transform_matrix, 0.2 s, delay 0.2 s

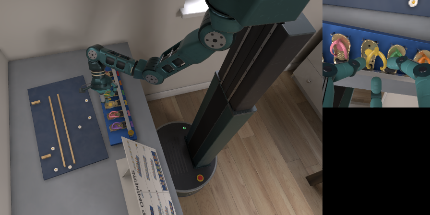R 435 -176 99, -15 -2 -99, -26 -96 5, 35, tips 0 -28 153, 24 14 153, -19 11 151. Base. Camera 419 488 1135, -19 -46 -87, -97 24 9
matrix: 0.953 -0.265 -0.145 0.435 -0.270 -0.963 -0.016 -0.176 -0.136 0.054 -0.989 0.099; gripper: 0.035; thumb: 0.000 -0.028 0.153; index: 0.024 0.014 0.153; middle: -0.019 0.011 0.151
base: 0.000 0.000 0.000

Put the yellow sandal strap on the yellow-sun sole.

matrix: 0.928 -0.330 -0.171 0.415 -0.335 -0.942 0.001 -0.160 -0.161 0.056 -0.985 0.067; gripper: 0.020; thumb: 0.000 -0.024 0.151; index: 0.020 0.010 0.151; middle: -0.018 0.010 0.151
